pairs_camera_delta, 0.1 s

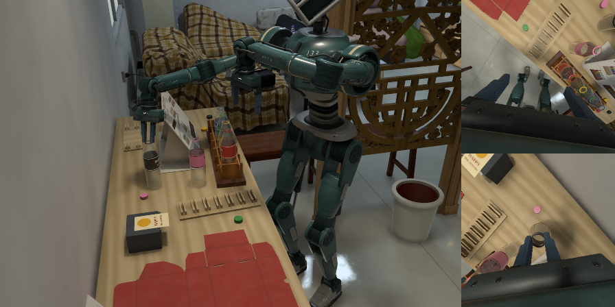R -321 -55 1694, -6 97 22, -94 -13 32, 24. L 55 -169 1531, 4 88 48, -62 -36 70, 110. Base. Camera 971, -4 -88 -48

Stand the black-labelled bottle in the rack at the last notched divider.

R: position x=+0 y=-9 z=-4 grip=-5 | base forward=+0 left=+0 turn_left=+0.0
